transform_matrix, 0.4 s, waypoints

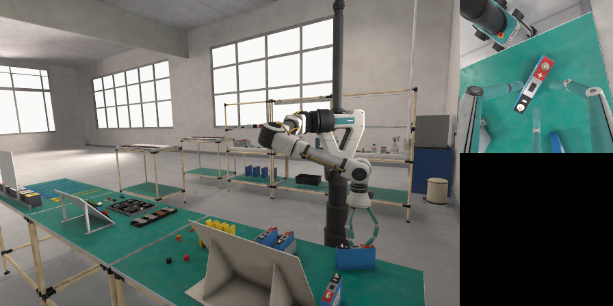R 451 -73 122, 0 0 -100, 99 12 0, 58, tips 0 -35 199, 30 18 199, -30 18 199. Base. Camera 1419 -467 622, -99 -10 -14, -9 99 -4
matrix: -0.119 0.993 -0.002 0.451 0.993 0.119 0.001 -0.073 0.001 -0.002 -1.000 0.122; gripper: 0.058; thumb: 0.000 -0.035 0.199; index: 0.030 0.018 0.199; middle: -0.030 0.018 0.199
base: 0.000 0.000 0.000

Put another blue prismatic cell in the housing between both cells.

matrix: -0.112 0.994 0.003 0.452 0.994 0.112 0.001 -0.074 0.000 0.003 -1.000 0.087; gripper: 0.034; thumb: 0.000 -0.022 0.199; index: 0.020 0.012 0.199; middle: -0.020 0.011 0.199
